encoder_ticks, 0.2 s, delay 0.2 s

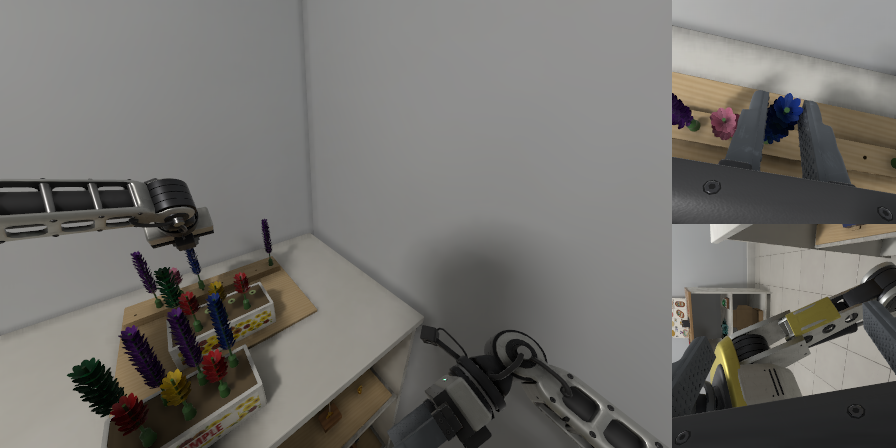R joints 7 43 -22 119 -75 81 -4, 271 -90 52, -30 85 -43, 50 -24 -83, 110. L joints 114 46 -120 91 -120 70 88, 607 345 181, 58 40 -71, 57 -82 0, 23. Torso joints 355. Base. Camera 132 -2 459, 90 -2 -44, -3 -100 0
2127,2542,1799,3402,1198,2975,2002,110,3341,2569,679,3083,684,2842,3046,23,355,0,0,2048

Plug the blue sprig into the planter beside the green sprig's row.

2126,2542,1800,3401,1199,2975,2002,110,3397,2546,721,3097,741,2922,3021,0,355,0,0,2048
